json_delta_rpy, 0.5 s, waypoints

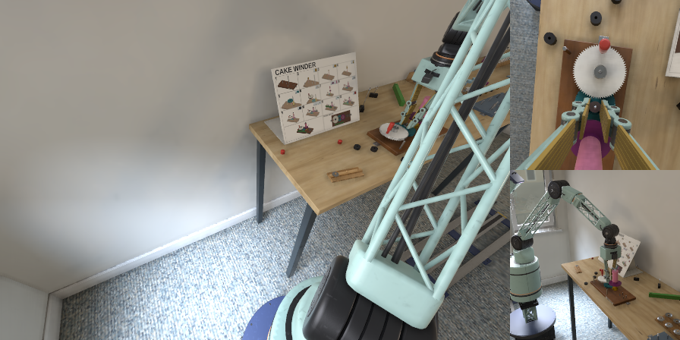R 450 -768 74, 0 0 -100, 100 -2 0, 22. Base. Camera 51 174 608, 61 -31 -73, -46 -89 0

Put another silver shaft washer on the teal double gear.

{"arm": {"grip": 0.19}, "base": {"forward": 0.0, "left": 0.1, "turn_left": 0.0}}
